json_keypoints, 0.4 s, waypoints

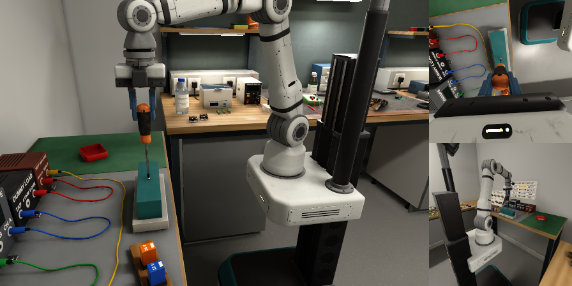R 527 182 261, 1 0 -100, -100 2 -1, 31. Base. Camera 479 882 481, -17 -90 -39, -98 17 2
{"arm": {"points": [526.1, 181.6, 380.9, 552.3, 181.2, 261.1, 501.4, 182.3, 260.8]}, "base": [0.0, 0.0, 0.000]}

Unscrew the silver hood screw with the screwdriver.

{"arm": {"points": [528.5, 183.2, 373.6, 540.3, 200.7, 253.7, 517.3, 166.7, 253.5]}}
